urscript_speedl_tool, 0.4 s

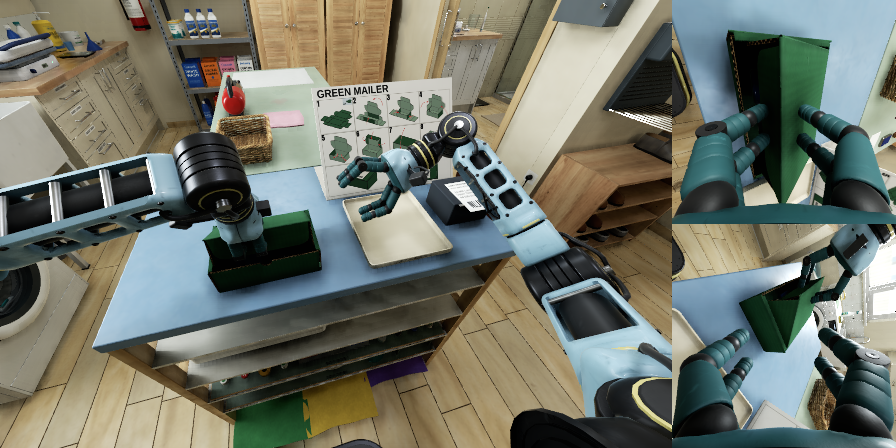R 40 322 414, -84 49 -21, -53 -83 19, 71, tips 18 -44 131, 19 44 131, -19 44 131, -19 -45 131. L -164 351 335, -13 89 43, -23 -45 86, 29, tips 19 22 130, 19 -23 130, -19 -24 131, -19 22 131. Base. Camera 1351, 0 70 72, 100 0 0

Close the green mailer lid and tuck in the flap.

speedl(in_tool([0.014, -0.051, -0.127, 0.52, -0.37, -1.27]), a=5) # right
rq_move(93) # right
set_thumb([0.000, 0.000, 0.000]) # right
set_index([0.000, 0.000, 0.000]) # right
set_middle([0.000, 0.000, 0.000]) # right
set_ring([0.000, 0.000, 0.000]) # right
speedl(in_tool([-0.001, -0.038, 0.001, 0.23, 0.00, 0.00]), a=5) # left
rq_move(213) # left
set_thumb([0.000, 0.008, 0.003]) # left
set_index([0.000, -0.013, 0.004]) # left
set_middle([0.000, -0.013, 0.003]) # left
set_ring([0.000, 0.013, 0.003]) # left
set_base([0.000, 0.000, 0.000])
